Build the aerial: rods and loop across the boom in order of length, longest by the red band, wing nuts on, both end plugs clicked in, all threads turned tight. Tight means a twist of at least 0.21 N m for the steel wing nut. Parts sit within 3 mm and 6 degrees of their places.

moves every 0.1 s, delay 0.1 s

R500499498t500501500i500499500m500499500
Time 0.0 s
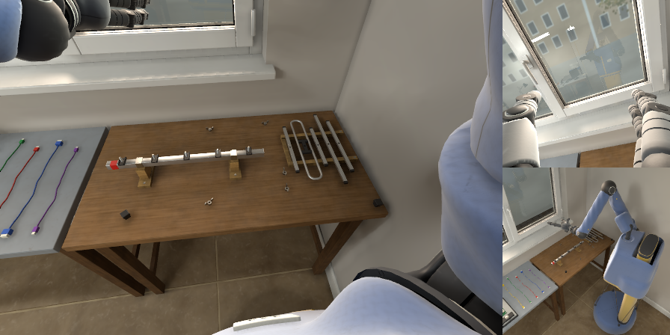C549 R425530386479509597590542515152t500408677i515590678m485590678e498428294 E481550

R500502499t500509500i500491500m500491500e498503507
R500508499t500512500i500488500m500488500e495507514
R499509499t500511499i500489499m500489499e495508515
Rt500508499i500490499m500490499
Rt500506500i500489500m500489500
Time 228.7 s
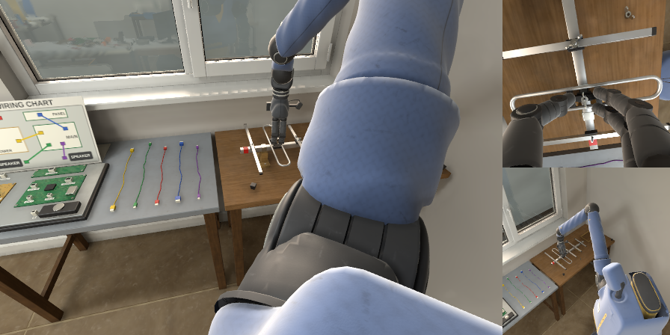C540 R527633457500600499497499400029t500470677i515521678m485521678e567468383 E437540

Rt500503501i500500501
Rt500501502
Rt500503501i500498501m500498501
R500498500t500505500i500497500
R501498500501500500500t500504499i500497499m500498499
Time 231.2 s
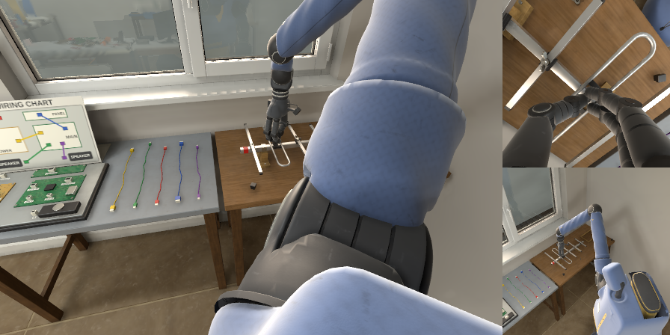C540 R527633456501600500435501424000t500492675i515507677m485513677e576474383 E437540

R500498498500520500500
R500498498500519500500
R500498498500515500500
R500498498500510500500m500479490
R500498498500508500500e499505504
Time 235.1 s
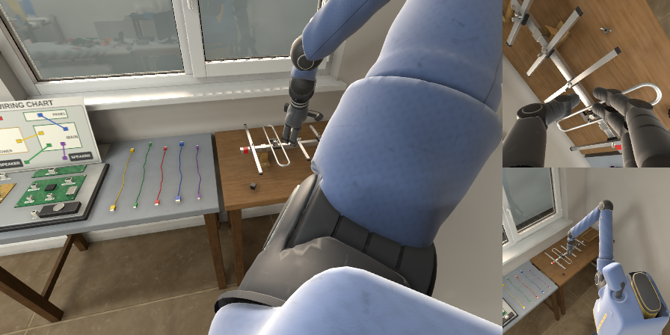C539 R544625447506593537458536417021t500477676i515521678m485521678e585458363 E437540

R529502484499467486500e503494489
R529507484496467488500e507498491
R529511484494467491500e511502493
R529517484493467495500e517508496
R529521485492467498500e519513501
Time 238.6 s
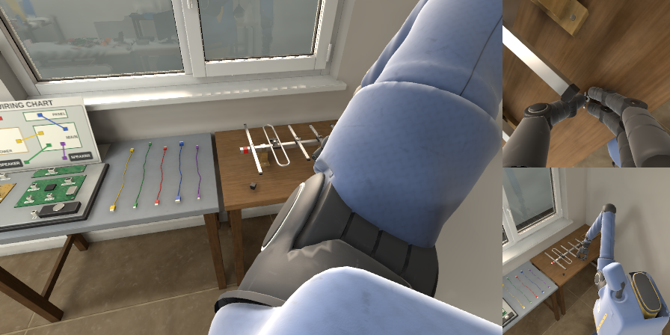C539 R573657431482597516570524433000t500489674i515511676m485511676e598473367 E437540

Rm500496499
Ri500495499m500495499
Rt500505498
Ri500495498
Rt500506498m500495498
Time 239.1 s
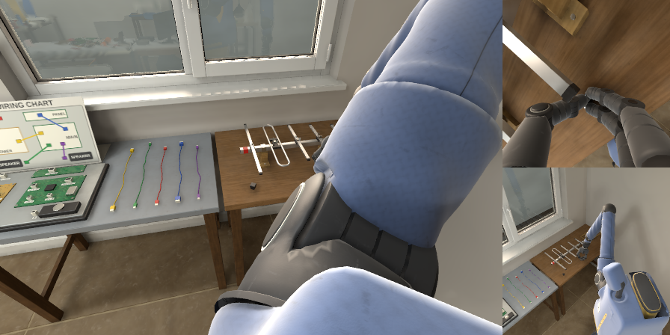C539 R573657431482597516570524433000t500491674i515509676m485509676e598473367 E437540

Ri500495498
R500496499
R500493498
R499486498i500494498
R498478498500501500500t500506498
R496468499
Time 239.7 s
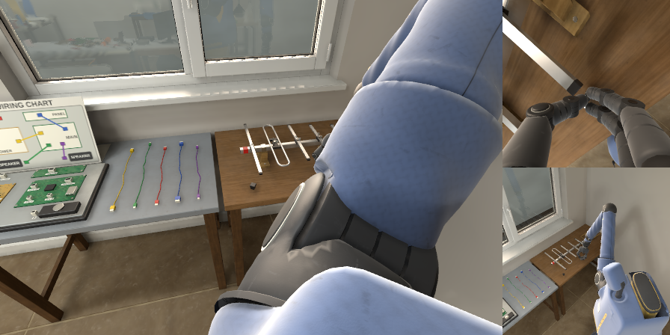C540 R572653431482597516570524433000t500491674i515509677m485509676e598471365 E437540

R492461498500502500500m500494498
R485455500500503500500t500507497
R480453502500503500500
R473453504500503500500
R467456506499504500500
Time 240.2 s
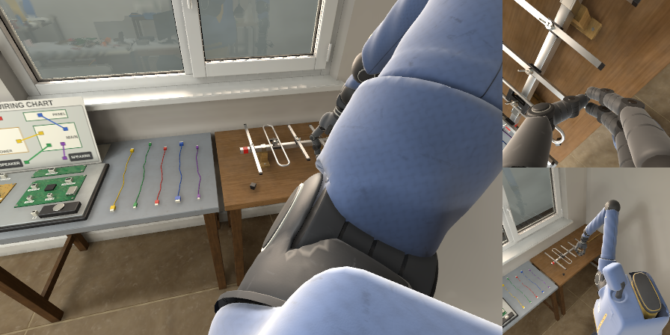C539 R565632432484597518567524430000t500492674i515509677m485509677e593457354 E437540

R461461508499505500500
R456468509500505500500e488491499
R452476510500505500500e507507504
R449483511500505501500e526525511
R448492512500505501500e530537523
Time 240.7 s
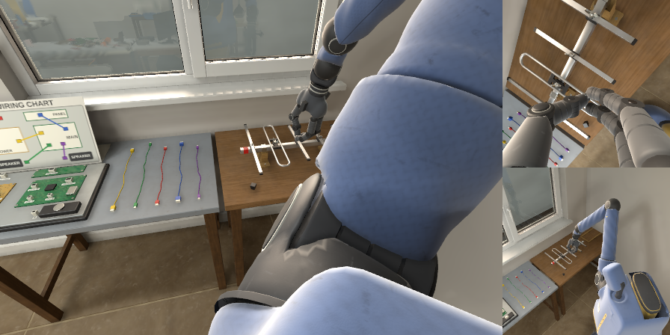C539 R543615437486597519560523424000t500492674i515509677m485509677e588449349 E437540

R447498512500505500500e510532533
R446505511500505500500
R447509510501505500500
R453511509501504500500
R461513508501503500500
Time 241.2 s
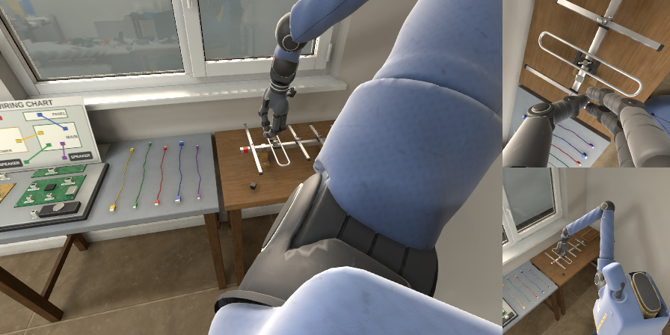C539 R514617443487597520553524418000t500492674i515509677m485509677e590462363 E437540

R471513507500503501500
R479512506500502501500
R487509504
R493506502501501500500
R497503501
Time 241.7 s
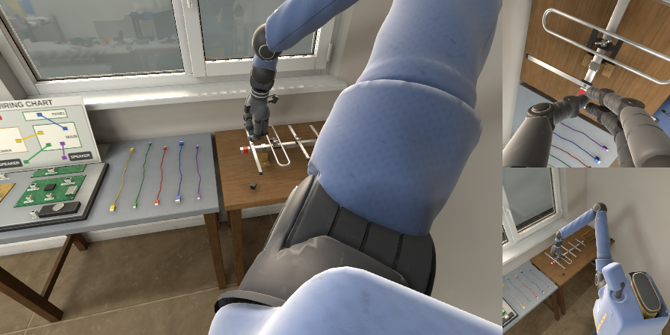C540 R502624447488597520550523416000t500492674i515509677m485509677e582470376 E437540

R499501500
hold
hold
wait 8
R501500501
R501501502
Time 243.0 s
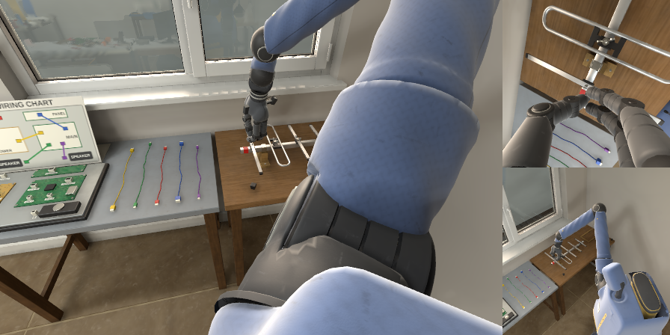C540 R501625447488597521549524416000t500492674i515509677m485509677e581471378 E437540

R502502503500500501500
R502502503
R502502503
R501502503
R501502502
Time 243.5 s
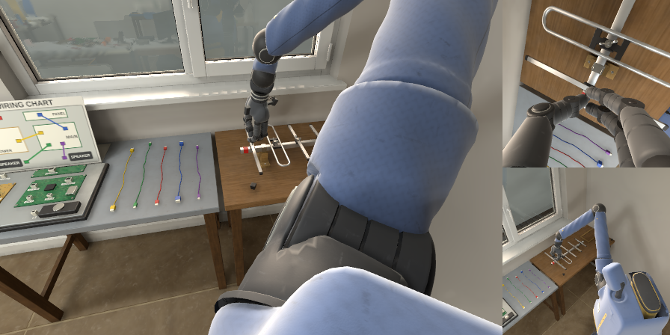C540 R502627450487597521549524416000t500492674i515509677m485509677e582473379 E437540

R501503502
R501503502
R501503501
R501502500
R501502499
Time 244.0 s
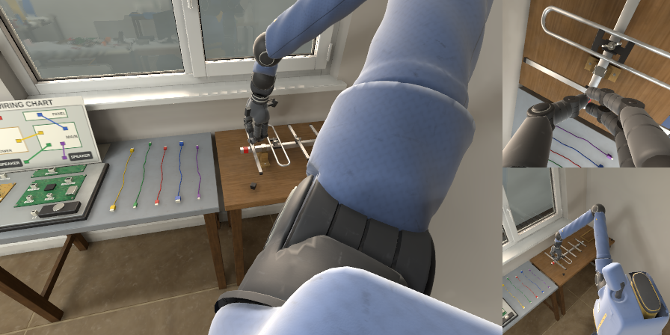C540 R502629451487597520549524416000t500492674i515509677m485509677e582475381 E437540

R501502499
R500502499
R500501499
R500501499
R501502498
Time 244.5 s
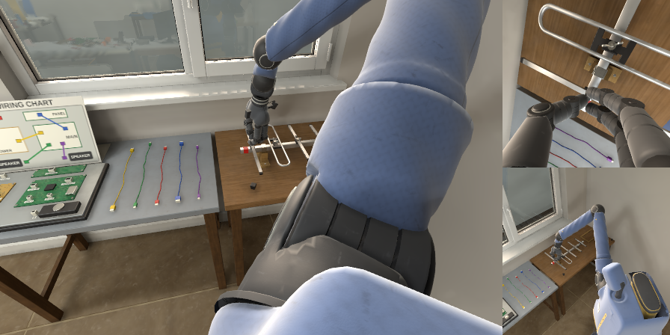C540 R502631451487597521549524416000t500492674i515509677m485509677e581476382 E437540

R501502498
R500502499
R500502499
hold
hold
